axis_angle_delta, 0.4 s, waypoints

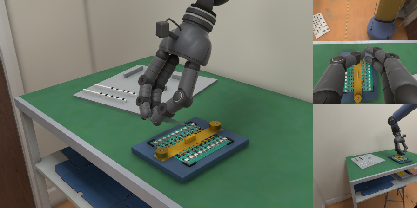R 695 -254 879, -56 -5 -83, -10 99 1, 0, tips 0 -10 176, 15 9 178, -15 10 178. Camera 389 -819 1189, 43 80 -41, 87 -50 -5

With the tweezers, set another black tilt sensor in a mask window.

position: 0.0 -0.6 -1.2; rotation: -0.65 0.67 0.34 0.6; thumb: 0.0 1.3 -0.5; index: 0.0 -1.1 -0.5; middle: 0.0 -1.0 -0.4
